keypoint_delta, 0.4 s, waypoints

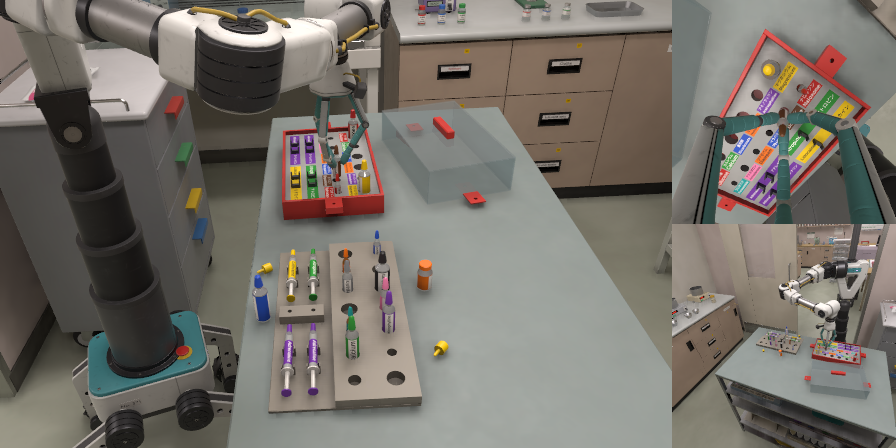R -22 549 1022, 0 100 0, -99 0 -13, 11, tips 0 -13 198, 9 6 199, -10 5 199. Base. Camera 629, -2 57 82, 100 4 0

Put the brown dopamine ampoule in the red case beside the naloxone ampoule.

R498520500489500499511500501t500511497i486492495m514492494 B500499500
